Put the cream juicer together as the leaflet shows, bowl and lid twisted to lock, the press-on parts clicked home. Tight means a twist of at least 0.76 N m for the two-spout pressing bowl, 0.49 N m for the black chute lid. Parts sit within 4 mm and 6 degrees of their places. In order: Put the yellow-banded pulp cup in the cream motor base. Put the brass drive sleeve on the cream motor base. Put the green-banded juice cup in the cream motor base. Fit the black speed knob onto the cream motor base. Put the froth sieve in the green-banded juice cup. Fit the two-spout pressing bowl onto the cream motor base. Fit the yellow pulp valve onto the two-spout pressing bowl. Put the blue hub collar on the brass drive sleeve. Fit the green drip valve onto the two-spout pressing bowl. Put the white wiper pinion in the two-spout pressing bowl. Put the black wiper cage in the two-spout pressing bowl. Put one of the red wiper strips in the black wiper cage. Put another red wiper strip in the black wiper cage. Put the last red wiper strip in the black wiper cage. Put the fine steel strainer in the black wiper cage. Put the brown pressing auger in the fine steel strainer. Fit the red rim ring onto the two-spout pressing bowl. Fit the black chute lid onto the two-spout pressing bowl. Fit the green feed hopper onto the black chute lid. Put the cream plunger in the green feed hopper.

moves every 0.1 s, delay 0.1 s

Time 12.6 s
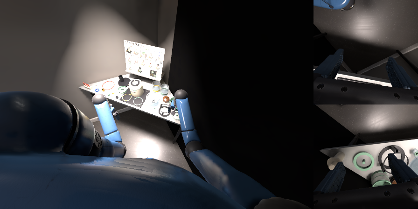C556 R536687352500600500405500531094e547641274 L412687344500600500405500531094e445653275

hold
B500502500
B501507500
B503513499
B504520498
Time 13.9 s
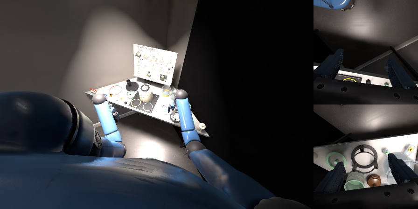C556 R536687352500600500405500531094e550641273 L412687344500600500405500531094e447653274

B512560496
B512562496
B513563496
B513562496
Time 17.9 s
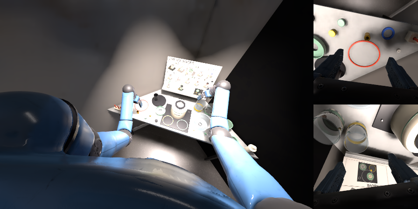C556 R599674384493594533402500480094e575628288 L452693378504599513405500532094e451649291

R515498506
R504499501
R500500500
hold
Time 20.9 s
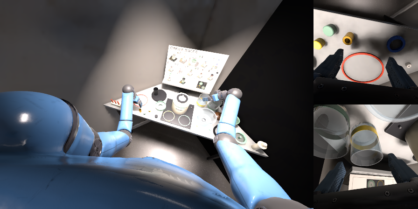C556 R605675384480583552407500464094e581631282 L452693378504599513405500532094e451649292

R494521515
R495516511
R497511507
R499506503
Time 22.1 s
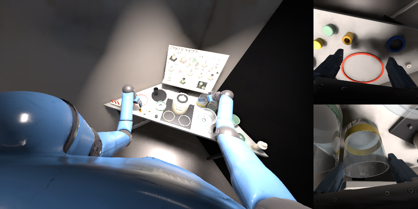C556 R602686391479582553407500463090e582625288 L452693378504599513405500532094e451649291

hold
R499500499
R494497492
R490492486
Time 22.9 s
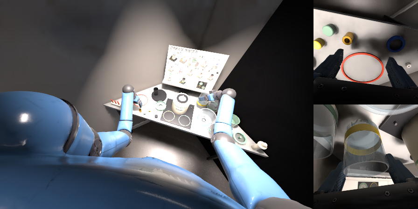C556 R599674386479582553407500464086e579632282 L452693378504599513405500532094e451649291

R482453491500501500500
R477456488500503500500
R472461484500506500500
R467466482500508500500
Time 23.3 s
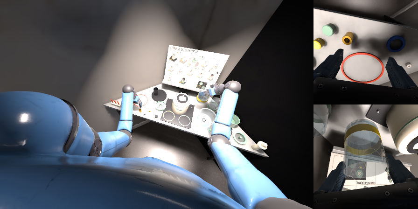C556 R590654381481582554406500467086e575634280 L452693378504599513405500532094e451649291

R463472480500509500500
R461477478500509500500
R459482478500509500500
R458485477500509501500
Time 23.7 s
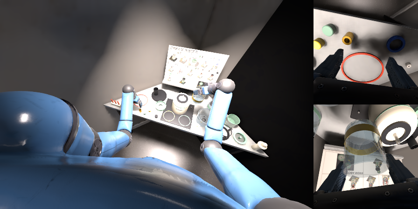C556 R574642372490582556402501481086e567639276 L452693378504599513405500532094e451649291

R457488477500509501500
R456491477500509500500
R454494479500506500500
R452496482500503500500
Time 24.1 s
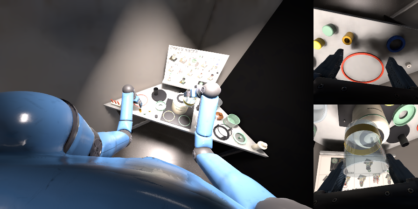C556 R555638361497582557400500494086e556644270 L452693378504599513405500532094e451649291

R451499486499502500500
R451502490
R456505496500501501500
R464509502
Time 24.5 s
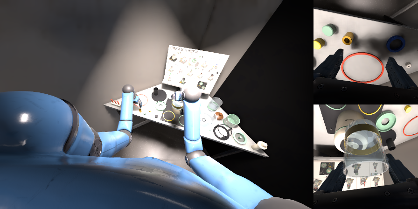C556 R533638356499582557400501497086e547645266 L452693378504599513405500532094e451649291

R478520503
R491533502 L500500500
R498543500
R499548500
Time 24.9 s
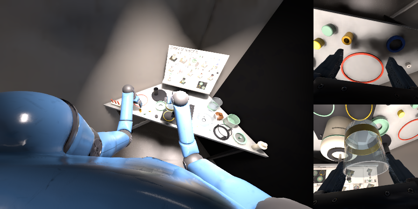C556 R525649357499582557400500498086e544647262 L452693378504599513405500532094e452649291

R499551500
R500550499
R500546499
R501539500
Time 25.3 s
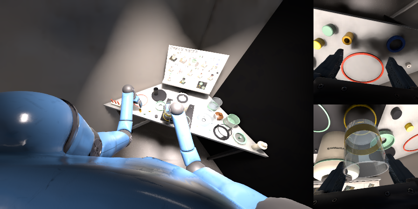C556 R525672357499582557400500498086e547650252 L452693378504599513405500532094e451649291

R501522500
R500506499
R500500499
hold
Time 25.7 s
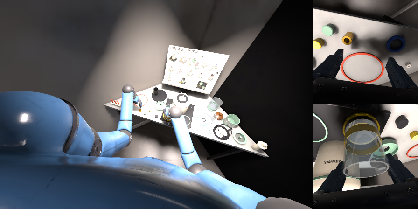C556 R525680357498582557400500498086e548651249 L452693378504599513405500532094e451649291

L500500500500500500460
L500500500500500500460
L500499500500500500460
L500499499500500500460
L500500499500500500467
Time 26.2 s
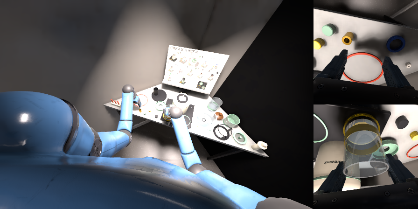C556 R525680357498582557400500498086e548651249 L452693378504599513405500532070e451649291

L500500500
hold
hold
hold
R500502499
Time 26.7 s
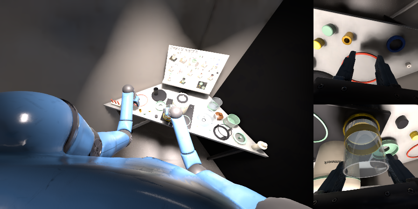C556 R525680357498582557400500498086e548651249 L452693378504599513405500532044e451649291

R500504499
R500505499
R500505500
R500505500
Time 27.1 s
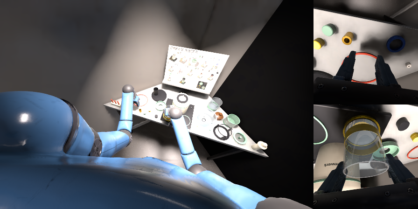C556 R525682357499582557400500498086e548651249 L452693378504599513405500532044e451649291

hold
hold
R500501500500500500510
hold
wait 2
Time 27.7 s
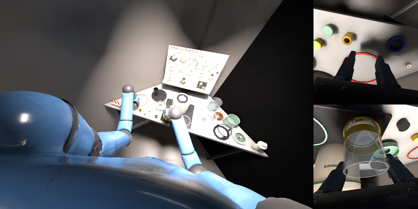C556 R525683357498582557400500498086e548652248 L452693378504599513405500532044e451649291

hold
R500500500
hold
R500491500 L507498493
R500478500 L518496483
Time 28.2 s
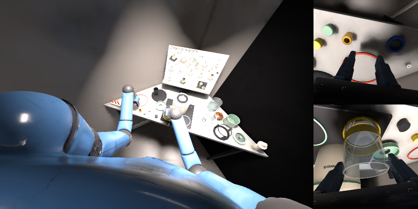C556 R525683357498582557400500498094e548652248 L452693378504599513405500532044e451649291

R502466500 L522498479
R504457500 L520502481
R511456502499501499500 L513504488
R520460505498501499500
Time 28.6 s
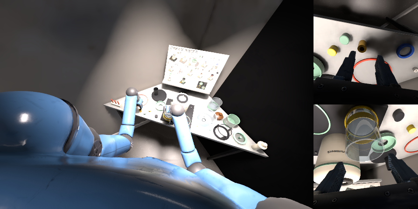C556 R526669357498582557400499498094e547651252 L460693370504599513405500532044e453651284

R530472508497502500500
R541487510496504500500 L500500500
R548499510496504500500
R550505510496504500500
